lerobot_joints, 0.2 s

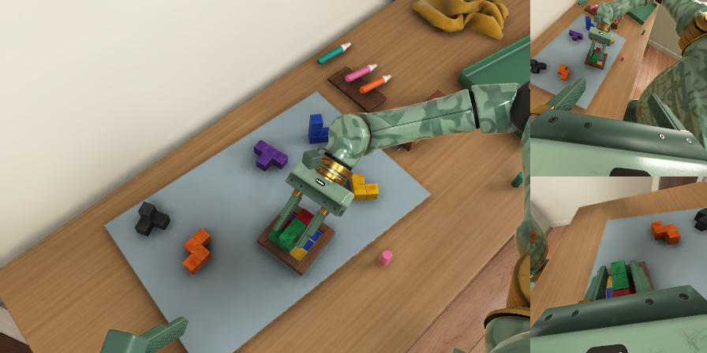R joints 82 77 -98 105 -46 56 -112, 430 -252 74, 8 86 -50, 100 -9 0, 40. L joints 85 29 -39 122 -105 104 -30, 357 20 347, -12 -73 -67, -99 7 11, 110. Torso joints 276. Base. Camera 266 57 848, 30 -42 -86, -83 -55 -2
{"right_j1.pos": 81.8, "right_j2.pos": 77.2, "right_j3.pos": -98.4, "right_j4.pos": 104.9, "right_j5.pos": -45.6, "right_j6.pos": 56.2, "right_j7.pos": -111.8, "right_grip.pos": 36, "left_j1.pos": 84.6, "left_j2.pos": 28.8, "left_j3.pos": -38.7, "left_j4.pos": 122.0, "left_j5.pos": -104.5, "left_j6.pos": 104.3, "left_j7.pos": -29.9, "left_grip.pos": 100, "t1.pos": 276.5, "forward.pos": 0.0, "left.pos": 0.0, "turn_left.pos": 0.0}

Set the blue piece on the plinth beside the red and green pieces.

{"right_j1.pos": 83.0, "right_j2.pos": 78.8, "right_j3.pos": -97.7, "right_j4.pos": 105.5, "right_j5.pos": -46.6, "right_j6.pos": 58.4, "right_j7.pos": -111.2, "right_grip.pos": 36, "left_j1.pos": 84.6, "left_j2.pos": 28.8, "left_j3.pos": -38.7, "left_j4.pos": 122.1, "left_j5.pos": -104.5, "left_j6.pos": 104.3, "left_j7.pos": -29.8, "left_grip.pos": 100, "t1.pos": 276.5, "forward.pos": -0.1, "left.pos": 0.0, "turn_left.pos": 0.0}
